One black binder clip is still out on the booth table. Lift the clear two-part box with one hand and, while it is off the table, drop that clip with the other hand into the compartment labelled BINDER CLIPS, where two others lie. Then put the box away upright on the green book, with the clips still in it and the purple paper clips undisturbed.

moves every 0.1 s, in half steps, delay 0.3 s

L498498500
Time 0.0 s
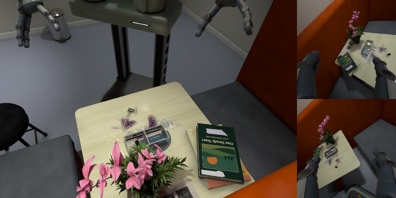C548 R406583396530564430408540498126t500425646i512574647m488574647e396550462 L554569383475560424428540556126t500575645i512426647m488426647e553541447

R498498500
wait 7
R500500500t500501500i500499500m500499500 Lt500499500i500501500m500501500
R505504497t500512500i500488500m500488500 L497502497t500488500i500512500m500512500
R513508495502500502500 L494508493502502500500
R525516492505502503500t500511499i500489499m500489499 L489520488504504499500t500489500i500511500m500511500
R539524489507504505500t500507499i500490499m500490499 L484530483508506498500t500492499i500509499m500509499
R554534486510506506500t500506500i500489500m500489500 L476544475510508498500t500494500i500504500m500504500
R568544484512506508500t500506500i500488500m500488500 L468554468514510497500i500504500m500504500
R581554486512506509500t500506500i500488499m500488499 L463564463516512498500t500500501i500504501m500504501
R592562491514506509500t500507500i500488495m500488495 L460572460518512498500t500501500i500502500m500502500
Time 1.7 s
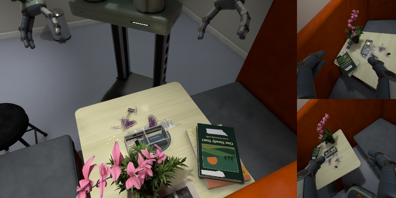C548 R410585395529566431408539499103t500439645i512559647m488559647e399551461 L552572381474562426429539558104t500562646i512440647m488440647e553542445

R597566494514508509500t500508500i500488490m500488490 L458576458518512498500t500499500i500503500m500503500
R598568498515508511500t500509500i500486485m500486485 L456578459518514496500t500489500i500508500m500508500
R597570501515508511500t500509497i500489488m500489488 L456578459518514496500t500497500i500502500m500502500
R597570503515508511500t500509493i500490493m500490493 L456578459518514496500t500501500i500497500m500497500
R597572503514508509500t500509490i500497498m500497498 L458578458520514498500
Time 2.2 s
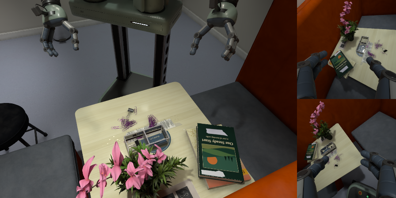C548 R426596393522573436406534507075t500448646i512540642m488540642e415556457 L546585375469569435434534567096t500559646i512445647m488445647e550548434

R595572501516508509500t500513487i500497500m500497500 L456580459520514498500t500503499
R593574501517508511500t500511490i500498500m500498500 L456580461520514498500
R593576501517508511500t500509494 L456580461518514498500
R591580502515508511500t500499503i500497499m500497499 L457580463518514496500
R588580500515508511500t500494503i500499500m500499500 L457582463518514496500
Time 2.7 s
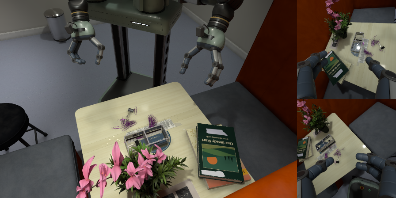C548 R445611393512581443405525515047t500464636i512528631m488528631e434563453 L537601366465578448442526577095t500557646i512444647m488444647e547557420

R586582499515508511500t500501499 L457582463518514496500
R582586500517508511500t500502497i500498499m500498499 L455582463518514498500
R578588499516508509500t500508496i500494498m500494498 L457582465518514498500
R573590498516508509500t500503498i500501500m500501500 L458580469518512498500
R563588496514506509500t500502499 L461576472518512496500
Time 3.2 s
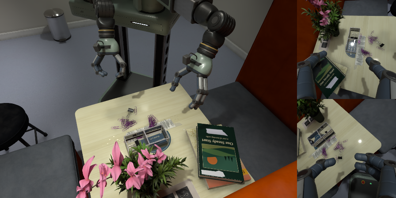C548 R463627393503587451404516523041t500467633i512525631m488525631e453573447 L529618359462584461450516585096t500557645i512444647m488444647e542567406

R552586494514506509500 L464572475516510496500
R536578494512506508500 L467562481514510497500
R525570492512506506500 L472554484512508497500
R513558493509504504500 L477542489510508498500
R506546492507504505500 L482536492508506498500
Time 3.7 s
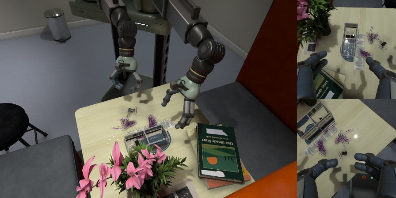C548 R477645393494592461405506529035t500473629i512525630m488525630e469585439 L521634353461589475458506590096t500557645i512444647m488444647e537578392

R501532494 L487524495
R499520496 L491516496
R498510498502500502500 L493506497502502500500
hold
hold
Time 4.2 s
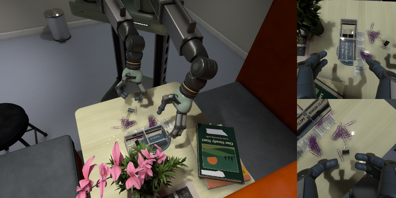C548 R480657391489594467405501533036t500473629i512526630m488526630e475595434 L516643351461591483462501593096t500557645i512444647m488444647e534585385

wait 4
R498496500
L498496502
hold
hold
hold
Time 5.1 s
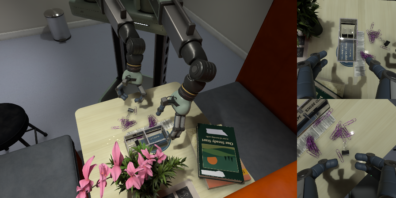C548 R480659391489594468405500533036t500473629i512526630m488526630e475596433 L516644350461591485463500593096t500557645i512444647m488444647e533586384

R498506498 L493510497t500493501i500504500m500504500
R497516495 L487526495t500493501
R497532488 L478546493t500494500
R497542486500498500500 L473562492i500504500m500504500
R498546484 L471568490t500499500
R496544484498498498500 L469568491t500501500
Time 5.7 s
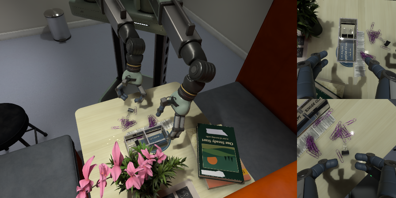C548 R480659391489594468405500533036t500473629i512526630m488526630e475596432 L515646350461591485463500593089t500553646i512446647m488446647e533587384

R495540487 L473558490498498500500t500497500i500504500m500504500
R495532489 L476548493t500488500i500510500m500510500
R496522493 L484534493t500497500i500503500m500503500
R497514495 L489522496500500500500t500503500i500498500m500498500
L493510497t500507500
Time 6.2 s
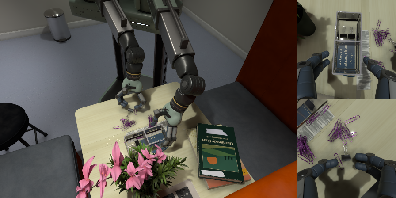C548 R479668388489594467405500532036t500473629i512526630m488526630e475604430 L510658348461591485463500593083t500551646i512450647m488450647e528598381

R498502498
hold
hold
Rt500506500i500494500m500494500 Lt500493500i500505500m500505500
Rt500502500i500499500m500499500 Lt500487500i500511500m500511500
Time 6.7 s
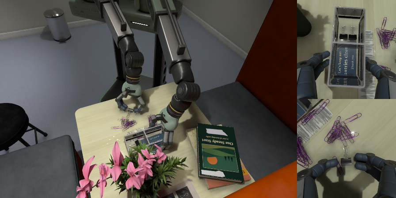C548 R479671387489594467405501532036t500473629i512526630m488526630e475607429 L508663347461591484463500593082t500550646i512451647m488451647e527602381

Rt500505499i500496499m500496499 Li500511500m500511500
Rt500503500i500495500m500495500 Li500510500m500510500
Ri500495500m500495500 Lt500502500i500501500m500501500
Rt500502501i500496501m500496501 Lt500494499i500506499m500507499
Rt500503500i500496500m500496500 Lt500485497i500511498m500512498
Rt500503500 Lt500482497i500512498m500513498
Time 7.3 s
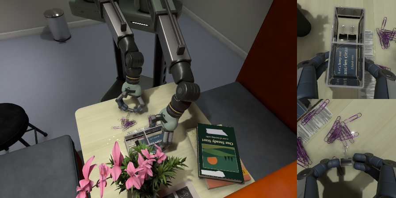C548 R479672387489594467405501532027t500477629i512522630m488522630e475607429 L508664347461591484463500593065t500542646i512459647m488459647e526602381

Rt500503500i500497500m500497500 Lt500478496i500517498m500517498
Rt500502498i500498499m500497499 Lm500518497
Rt500506496i500495497m500494497 Li500517497
Rt500509494i500493496m500491495
hold
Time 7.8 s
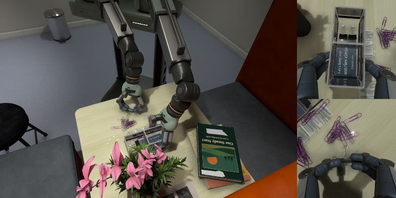C548 R479671387489594467405501532020t500480630i512516630m488518631e475607429 L508664347461591484463500593063t500541646i512461647m488460647e526602381

R501498504t500509496i500495499m500490496 L498488500
R502496510 L498478500
R503494514t500507497i500499501m500491497 L498458502
R504490516t500505497i500501501m500492497 L500440502
R503478512500498500500t500503499i500503502m500493498 L501422506
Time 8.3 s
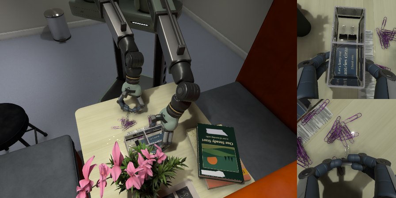C548 R479671387489594467405501532015t500482629i512509627m488518630e475607429 L507663347461591484463500593063t500541646i512461647m488461647e526602381

R502460508500496500500t500502499i500504502m500494498 L505414511
R500430502500484500500t500501499i500504502m500495498 L511418528
R502404498498470500500 L517430545
R502384491496460501500t500501499i500502501m500497499 L522454561
R504376483494454499500 L525474566
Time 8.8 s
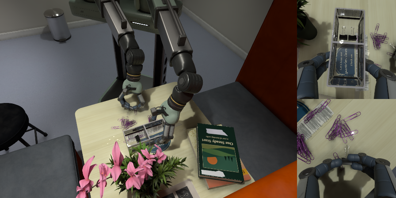C548 R480669389490594467405500531015t500482630i512510629m488517631e475604431 L508652348461591484463500593063t500541646i512461647m488461646e526592382

R505376470494452499500t500501499i500502500 L521490557
R508380455494450499500 L516496542
R511390440496450499500i500501500
R516402425496450499500t500502499
R520422409496452499500t500503499i500499500m500497499
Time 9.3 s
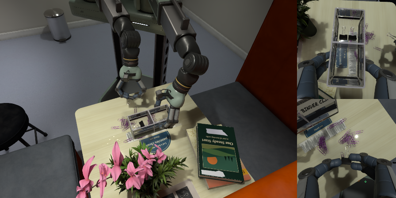C548 R481648387498593463400501507017t500481630i512513630m488516631e471587432 L512644358461591484463500593063t500541646i512461647m488461646e530585392

R528444397494452499500t500504499i500498500m500496499 L498498502
R530474399494456499500t500504498
R532498409494460499500t500504498
R531520429496472499500
R529530448t500503498
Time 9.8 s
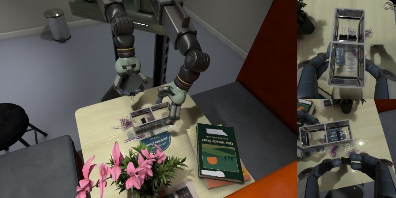C548 R485629372512592462404501473017t500481630i512514630m488516631e468573418 L513644361461591484463500593063t500541646i512461647m488461646e530585395

R523530468498492500500t500502499i500501500
R517524484m500497499
hold
Rt500502499
Rt500501499
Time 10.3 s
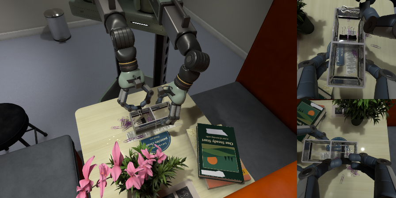C548 R491632357519591463410500455016t500481630i512512630m488517631e471576404 L513644361461591484463500593063t500541646i512461647m488461646e530585395

hold
R498498500
Rt500502499
Rt500501499m500499499
Rt500501500m500501500
